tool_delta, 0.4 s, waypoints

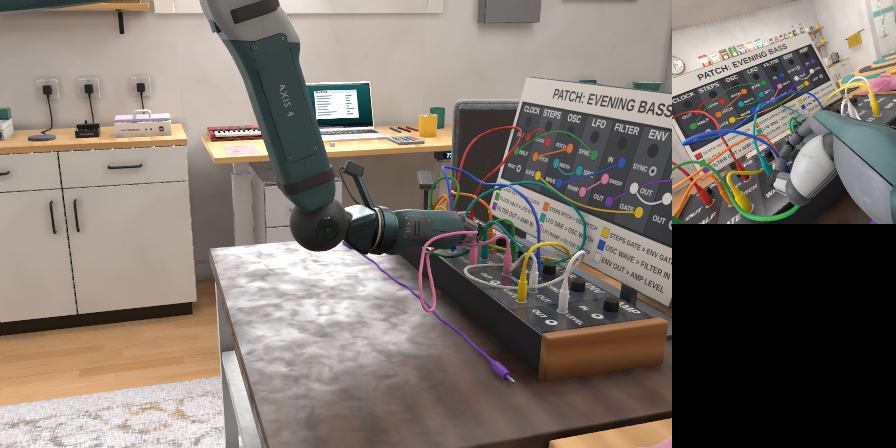R 179 290 946, 50 36 78, 86 -11 -50, 0, tips 20 34 107, 19 51 107, 6 44 72. Camera 1188, 0 28 96, 100 1 0

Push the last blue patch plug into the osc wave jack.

R486497505500499501501t500524484i505480484m500500495
